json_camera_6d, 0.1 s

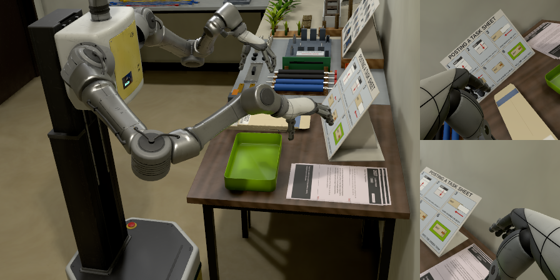R 299 -42 1574, 35 63 70, 90 -44 -5, 104, tips 9 -10 133, 25 112 135, 6 113 135, -11 113 131. L 179 -279 2006, 7 87 49, -97 -6 25, 104, tips 9 10 133, 25 -112 135, 7 -113 135, -11 -113 131. Base. Camera 1000, -7 -87 -49
{"right": {"position": [0.299, -0.042, 1.574], "rotation": [-0.273, -0.641, 0.717, 0.897, -0.439, -0.051], "gripper": 0.104, "thumb": [0.009, -0.010, 0.133], "index": [0.025, 0.112, 0.135], "middle": [0.006, 0.113, 0.135], "ring": [-0.011, 0.113, 0.131]}, "left": {"position": [0.179, -0.279, 2.006], "rotation": [-0.244, 0.495, -0.834, -0.967, -0.062, 0.246], "gripper": 0.104, "thumb": [0.009, 0.010, 0.133], "index": [0.025, -0.112, 0.135], "middle": [0.007, -0.113, 0.135], "ring": [-0.011, -0.113, 0.131]}, "base": [0.000, 0.000, 0.000]}

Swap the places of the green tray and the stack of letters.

{"right": {"position": [0.278, -0.016, 1.574], "rotation": [-0.075, -0.739, 0.670, 0.976, -0.192, -0.103], "gripper": 0.104, "thumb": [0.009, -0.010, 0.133], "index": [0.025, 0.112, 0.135], "middle": [0.007, 0.113, 0.135], "ring": [-0.011, 0.113, 0.131]}, "left": {"position": [0.179, -0.279, 2.006], "rotation": [-0.244, 0.495, -0.834, -0.967, -0.062, 0.247], "gripper": 0.104, "thumb": [0.009, 0.010, 0.133], "index": [0.025, -0.112, 0.135], "middle": [0.007, -0.113, 0.135], "ring": [-0.011, -0.113, 0.131]}, "base": [0.000, 0.000, 0.000]}
